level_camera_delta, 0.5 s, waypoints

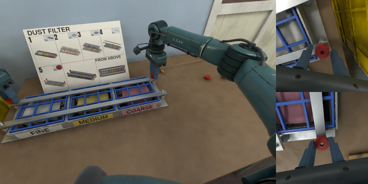R 78 386 542, 1 100 0, -39 1 92, 30. L -508 384 375, 1 100 0, -96 1 27, 42. Base. Head -17 43. Camera 460, 0 68 73, 100 0 0

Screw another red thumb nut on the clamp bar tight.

R499501500500500500485 L500499500500500500478 B500500500 E501500
